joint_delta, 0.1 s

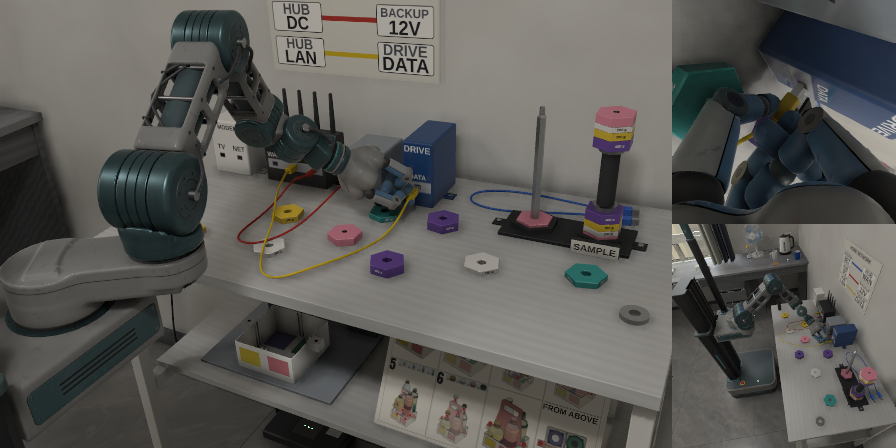R joints 55 -67 48 104 48 -5 81, 671 -279 847, 53 -64 -55, -7 -68 73, 0, tips 0 -18 159, -22 0 87, 0 -18 116, 11 0 139. Torso joints 545. Base. Camera -444 -808 1442, 75 48 -47, 50 -86 -7

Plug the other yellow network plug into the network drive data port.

R499498501502502500504500t500530481i499500510m500494486r487500512 B500500500
